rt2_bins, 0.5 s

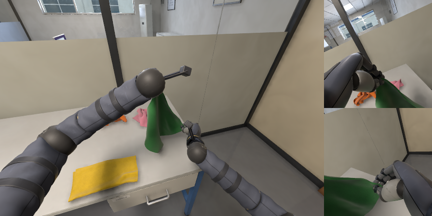R 642 -108 971, 73 50 -46, 59 -80 6, 0, tips 16 45 122, 20 58 125, 4 55 124, -12 52 122, -28 55 109. L 636 19 1198, 54 -14 -83, -82 -30 -48, 0, tips 15 -41 125, 22 -49 125, 4 -49 126, -12 -47 121, -28 -49 109. Base. Head 0 35. Camera 138 0 1442, 82 0 -57, 0 -100 0

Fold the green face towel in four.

0 129 113 149 103 145 176 255 128 128 128 128 128 128 128 128 128 128 128 128 128 128 128 113 145 127 120 133 122 255 128 128 128 128 128 128 128 128 128 128 128 128 128 128 128 128 128 128 128 128
